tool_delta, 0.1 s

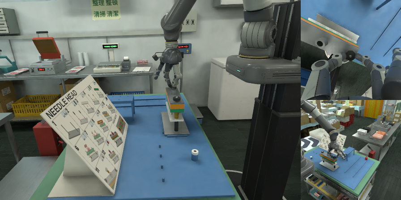R 99 265 940, 1 100 0, -42 0 91, 25, tips 0 -26 176, 30 120 161, 0 22 178, -30 120 161. Base. Camera 458, -1 35 94, 100 3 0

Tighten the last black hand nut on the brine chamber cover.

R499501500500500554485t500510497i500492506m500488496r500492506 B500500500
